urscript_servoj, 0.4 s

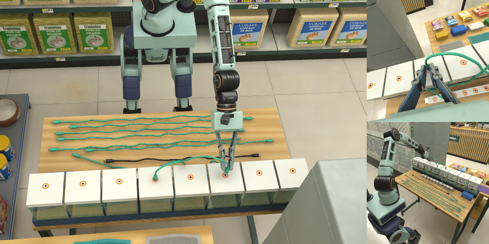R joints -39 41 -28 88 7 12 18, 746 193 1038, 71 1 -71, 1 -100 0, 12. Torso joints 374. Camera 1407 -89 2280, -56 10 -82, 9 99 6
servoj([-0.6850, 0.7138, -0.4908, 1.5302, 0.1137, 0.2177, 0.3177])
rq_move(233)
set_torso([0.374])

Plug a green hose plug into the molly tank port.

servoj([-0.6844, 0.7238, -0.4880, 1.5385, 0.1156, 0.2008, 0.3196])
rq_move(255)
